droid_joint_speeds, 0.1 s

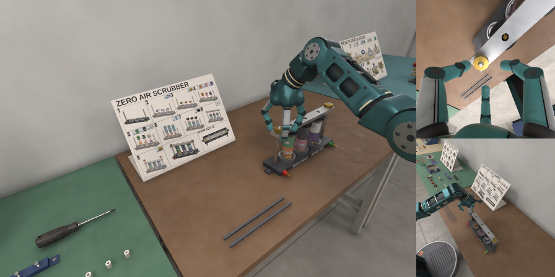R joints 14 10 105 18 -79 154, 484 -66 974, 0 0 -100, -97 -24 0, 63, tips 0 -40 152, 35 20 153, -34 20 152. Torso joints 822. Base. Camera 109 435 1336, 72 -44 -53, -56 -82 -8

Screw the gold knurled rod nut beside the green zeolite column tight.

[0.10, 0.11, 0.04, 0.36, -0.32, -0.48, 0.72, 0.000, 0.042, 0.000, -0.031, -0.018, 0.004, 0.034, -0.017, 0.000, 0.000, 0.000, 0.000, 0.00]
